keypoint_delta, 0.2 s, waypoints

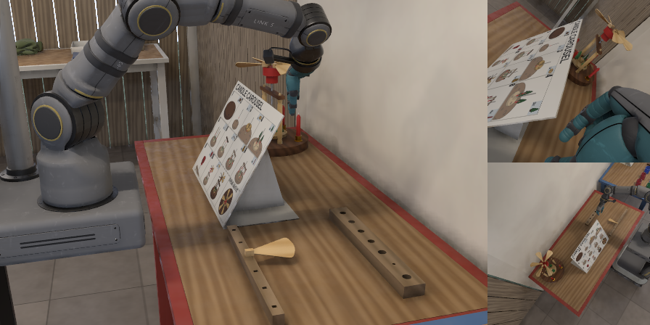R 98 299 1184, -7 100 1, 0 -1 100, 10, tips 13 23 105, 13 56 105, 5 36 62. Base. Camera 594, -1 34 94, 100 2 0

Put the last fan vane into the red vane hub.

R484537464486498496481499495t500500500i499500500m500500500 B500500500
